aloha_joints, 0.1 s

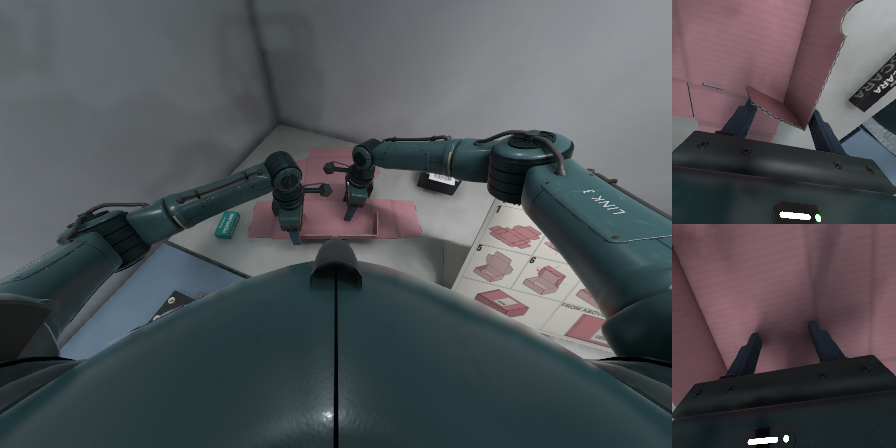R joints 76 11 -109 59 98 -56 -46, 534 -36 16, 0 20 -98, 100 2 0, 66. L joints 52 28 -71 95 57 -92 -28, 433 105 51, 0 0 -100, -100 -2 0, 70. Torso joints 453. Base. Head 0 56. Camera 97 0 569, 56 0 -83, 0 -100 0
[0.903, 0.493, -1.235, 1.665, 1.001, -1.607, -0.487, 0.64, 1.325, 0.198, -1.896, 1.023, 1.712, -0.982, -0.799, 0.60, 0.453, 0.000, 0.000, 0.000, 0.000, 0.977]

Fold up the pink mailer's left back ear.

[0.907, 0.558, -1.226, 1.667, 1.028, -1.584, -0.542, 0.64, 1.294, 0.184, -1.902, 0.988, 1.704, -0.954, -0.814, 0.59, 0.452, 0.000, 0.000, 0.000, 0.001, 0.976]
